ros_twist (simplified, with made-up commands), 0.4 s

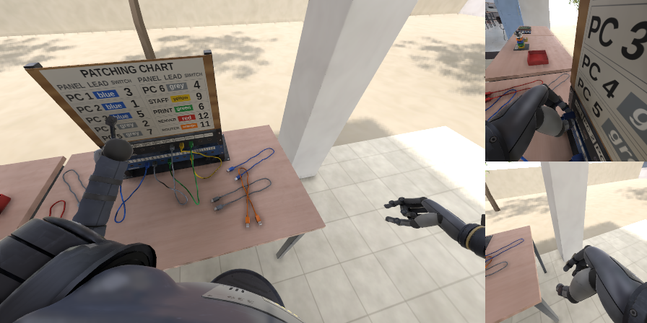R 448 -336 992, 9 64 -77, 99 -14 0, 17, tips 15 25 124, 15 69 126, 6 43 74, -10 40 66, -22 39 60. L 388 645 969, 54 33 -78, 52 -85 0, 4, tips 14 -33 125, 17 -58 127, 7 -45 62, -10 -43 56, -22 -42 51. Base. Head 18 50. Camera 122 24 1461, 61 20 -76, 31 -95 0

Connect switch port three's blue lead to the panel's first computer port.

right_twist: {linear: {x: 0.000, y: 0.000, z: 0.000}, angular: {x: 0.00, y: 0.00, z: 0.00}}
right_gripper: {position: 0.017}
right_thumb: {thumb_x: 0.000, thumb_y: 0.000, thumb_z: 0.000}
right_index: {index_x: 0.000, index_y: 0.000, index_z: 0.000}
right_middle: {middle_x: 0.000, middle_y: 0.000, middle_z: 0.000}
right_ring: {ring_x: 0.000, ring_y: 0.000, ring_z: 0.000}
right_little: {little_x: 0.000, little_y: 0.000, little_z: 0.000}
left_twist: {linear: {x: -0.024, y: -0.014, z: -0.006}, angular: {x: 0.03, y: -0.01, z: 0.00}}
left_gripper: {position: 0.011}
left_thumb: {thumb_x: -0.005, thumb_y: 0.039, thumb_z: 0.008}
left_index: {index_x: -0.008, index_y: -0.040, index_z: 0.009}
left_middle: {middle_x: 0.000, middle_y: 0.000, middle_z: 0.000}
left_ring: {ring_x: 0.000, ring_y: 0.000, ring_z: 0.000}
left_little: {little_x: 0.000, little_y: 0.000, little_z: 0.000}
cmd_vel: {linear: {x: 0.000, y: 0.000}, angular: {z: -0.002}}
head: {pan: 0.00, tilt: 0.00}
